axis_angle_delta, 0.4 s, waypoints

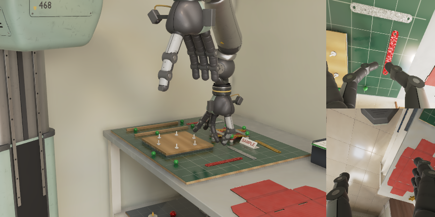R 513 -21 357, 0 0 -100, 0 100 0, 126, tips 0 -75 145, 23 74 147, 0 74 147, -23 74 147. L 348 438 80, 0 0 -100, 94 -33 0, 12, tips 0 18 145, 23 -102 130, 0 -12 146, -23 -101 131. Base. Camera 948 -688 487, -58 78 -24, 81 59 0

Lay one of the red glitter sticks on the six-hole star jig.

right position: 0.0 0.0 0.0; rotation: 0.65 -0.76 -0.03 0.1
left position: 2.8 0.4 -1.1; rotation: 0.01 -0.03 -1.00 5.1; gripper: 1.1; thumb: 0.0 -0.2 -0.1; index: 0.0 -0.1 0.0; middle: 0.0 -0.2 0.0; ring: 0.0 -0.1 -0.1
base: 0.0 0.0 0.0
